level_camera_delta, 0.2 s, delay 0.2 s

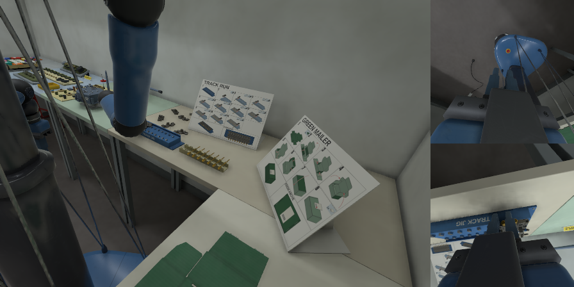R -370 509 983, 30 84 45, -83 0 56, 16. L -592 459 646, 0 100 0, 100 0 -7, 17. Base. Camera 547, 5 49 87, 100 -9 0

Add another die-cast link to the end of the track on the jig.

R500496499500500500507 L500500500500500500500 B500500500
